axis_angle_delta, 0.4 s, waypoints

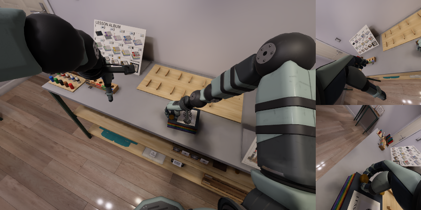R 509 -171 873, -1 0 -100, 70 72 -1, 18, tips 10 24 104, 21 55 105, 5 53 104, -9 34 51. L 475 60 1153, 0 0 -100, -100 0 0, 81, tips 13 10 103, 18 -89 104, 3 -89 105, -11 -90 102. Base. Camera 129 -18 1457, 62 -13 -77, -21 -98 0

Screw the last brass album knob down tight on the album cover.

right position: -0.2 -0.1 -0.1; rotation: -0.02 0.01 -1.00 45.1; gripper: 0.3; thumb: 0.5 1.5 -0.5; index: -0.2 -0.8 -0.3; middle: 0.0 -0.4 -0.2; ring: 0.0 0.1 -0.3
left position: 0.0 0.1 0.0; rotation: -0.86 0.51 0.01 0.1
base: 0.0 0.0 0.0
